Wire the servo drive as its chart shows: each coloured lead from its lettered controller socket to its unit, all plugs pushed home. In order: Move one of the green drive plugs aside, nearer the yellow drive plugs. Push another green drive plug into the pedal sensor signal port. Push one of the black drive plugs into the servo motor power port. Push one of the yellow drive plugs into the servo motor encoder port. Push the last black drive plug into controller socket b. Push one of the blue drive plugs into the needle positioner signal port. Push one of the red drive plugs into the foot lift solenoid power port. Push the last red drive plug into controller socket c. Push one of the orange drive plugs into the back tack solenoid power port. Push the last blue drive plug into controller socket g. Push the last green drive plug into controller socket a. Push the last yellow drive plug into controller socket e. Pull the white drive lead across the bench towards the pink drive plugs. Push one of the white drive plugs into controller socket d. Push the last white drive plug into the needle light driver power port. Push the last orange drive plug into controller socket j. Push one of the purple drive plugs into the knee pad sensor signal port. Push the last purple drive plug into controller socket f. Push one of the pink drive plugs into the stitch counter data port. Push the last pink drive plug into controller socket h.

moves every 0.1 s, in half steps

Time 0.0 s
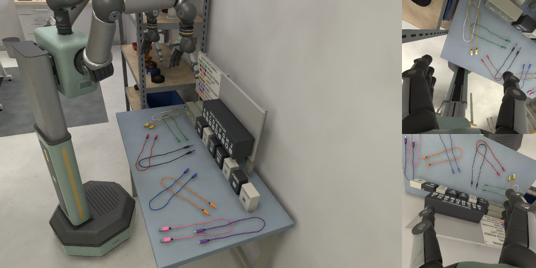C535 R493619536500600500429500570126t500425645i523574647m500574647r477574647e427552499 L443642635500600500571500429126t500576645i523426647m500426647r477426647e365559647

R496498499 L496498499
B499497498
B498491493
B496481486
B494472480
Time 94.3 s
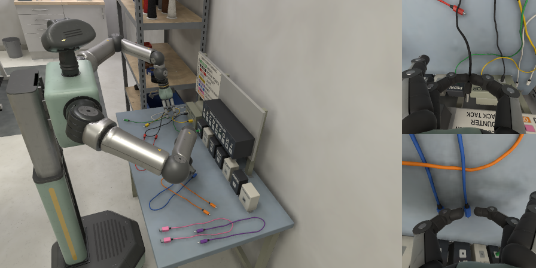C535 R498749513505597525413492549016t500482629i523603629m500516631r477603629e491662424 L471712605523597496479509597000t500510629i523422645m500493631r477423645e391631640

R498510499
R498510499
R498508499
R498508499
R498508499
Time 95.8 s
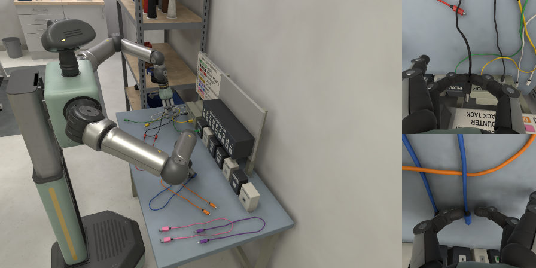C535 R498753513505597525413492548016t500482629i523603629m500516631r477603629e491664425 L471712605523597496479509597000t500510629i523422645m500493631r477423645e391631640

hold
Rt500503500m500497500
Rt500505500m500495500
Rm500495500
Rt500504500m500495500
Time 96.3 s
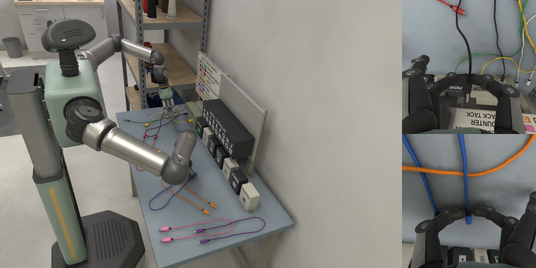C535 R498753513505597525413492548009t500486629i523603629m500512631r477603629e491664424 L471712605523597496479509597000t500510629i523422645m500493631r477423645e391631640

Rt500504500m500495500
Rm500495500
Rt500500499m500497498
Rt500505495i500495504m500489492r500496504
Rt500512492i500494505m500481486r500494505
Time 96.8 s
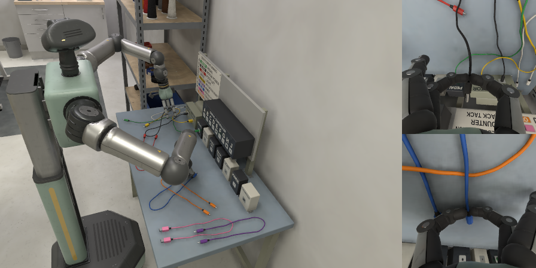C535 R498753513505597525413492548003t500488629i523602629m500508630r477602629e491664424 L471712605523597496479509597000t500510629i523422645m500493631r477423645e391631640

Rt500510495i500494505m500485491r500494505
Rt500506497i500494505m500490495r500494505
Ri500494505r500494505
Ri500493505r500493505
Rt500506497i500493504m500489494r500494505
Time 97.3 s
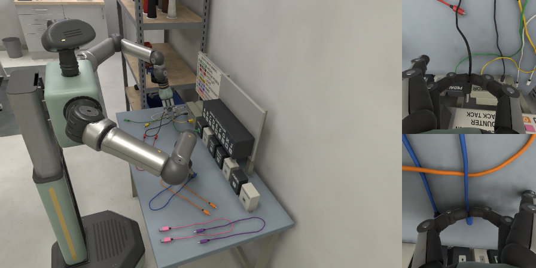C535 R498753513505597525413492548001t500489628i523594636m500508630r477593637e491664424 L471712605523597496479509597000t500510629i523422645m500493631r477423645e391631640

Rt500508496i500493504m500487492
R500490497t500510494i500493504m500484489r500496502
R500468497t500511493i500493504m500482488r500498501
R498444506500504500500i500493504
R497424525503510502500t500507496i500493504m500487493r500503498
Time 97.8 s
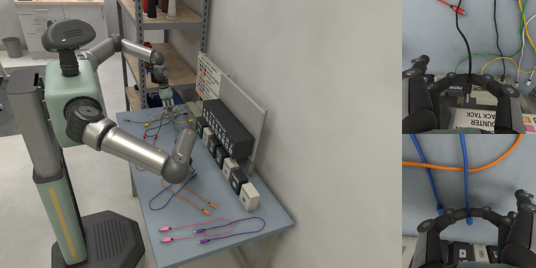C535 R498747513505597525413492549000t500489628i523586641m500507630r477584643e492661424 L471712605523597496479509597000t500510629i523422645m500493631r477423645e391631640

R495426548505518506500t500506497i500493503m500490495
R494446574507526510500i500494503
R494470591509530511500i500496502
R493490599511532513500t500507496m500489493
R494502601512532511500t500509495m500486491r500504497e504516577
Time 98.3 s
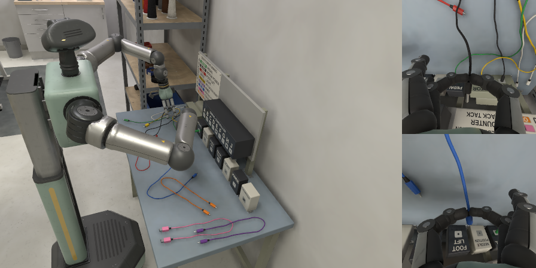C535 R497735534503595531429480568001t500489629i523578645m500507631r477585643e495660440 L471712605523597496479509597000t500510629i523422645m500493631r477423645e391631640

R493506599513532509500t500510494m500484490e499518573
R496506598514532508500t500511493m500482488e494522570
R505512597514532508500t500512492m500481486e490526569
R518520592515532506500t500514491m500479485
R536530577517532504500
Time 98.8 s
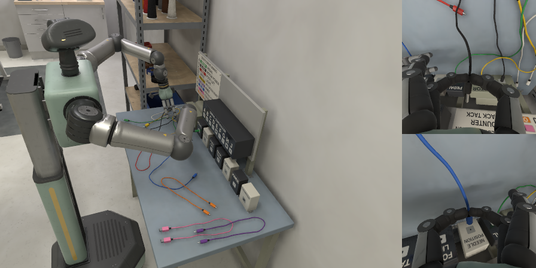C535 R498738560505592540452467581000t500489629i523578645m500507631r477584643e493666459 L471712605523597496479509597000t500510629i523422645m500493631r477423645e391631640

R546534560515528503500
R544532534509516501500
R536522516
R518510503
hold
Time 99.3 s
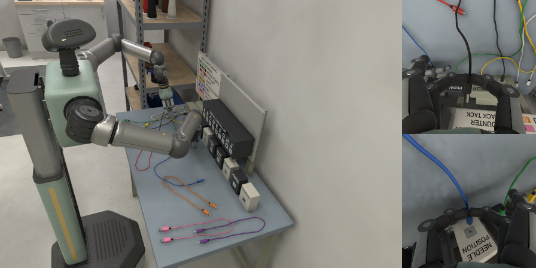C535 R508746572510588546466460585000t500490629i523578645m500507631r477584643e490670466 L471712605523597496479509597000t500510629i523422645m500493631r477423645e391631640

R501498496
hold
hold
hold
hold
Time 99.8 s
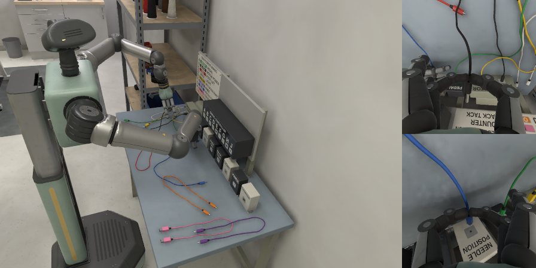C535 R509746572510588546466460585000t500490629i523578645m500507631r477584643e491670466 L471712605523597496479509597000t500510629i523422645m500493631r477423645e390631640

R503496500
R507494500499500502500
R507494500500498503500
R508496499500498503500
R508496499
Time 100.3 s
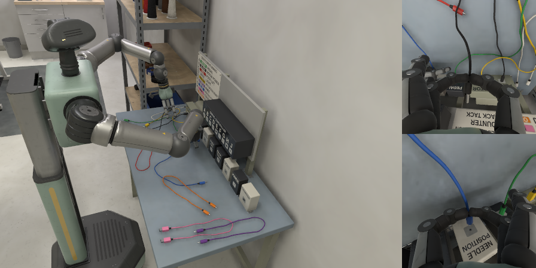C535 R511745572509589546466459585000t500490629i523578645m500507631r477584643e491670467 L471712605523597496479509597000t500510629i523422645m500493631r477423645e390631640

R507494500500500503500
R507496500
R507496500499498502500
R507496500
R507498500
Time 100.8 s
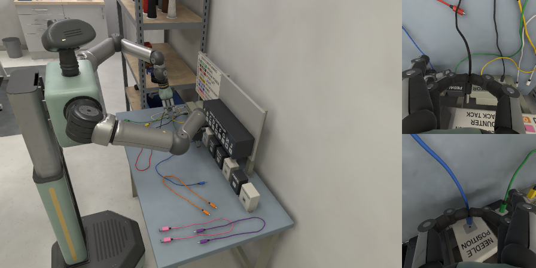C535 R513745573507589545466459585000t500490629i523578645m500507631r477584643e491668469 L471712605523597496479509597000t500510629i523422645m500493631r477423645e390631640

R507498500
R507498500
R507498500
R507498500
R506496502
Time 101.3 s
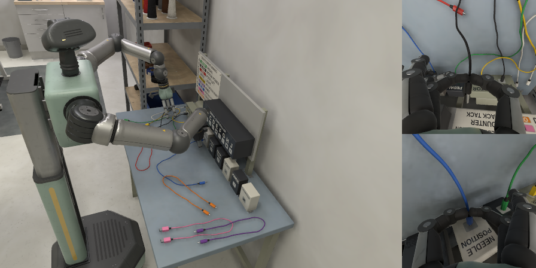C535 R515745574507589545466459585000t500490629i523578645m500507631r477584643e490668471 L471712605523597496479509597000t500510629i523422645m500493631r477423645e390631640

R506496502
R507498500
R510498500
R513496502
R513498502
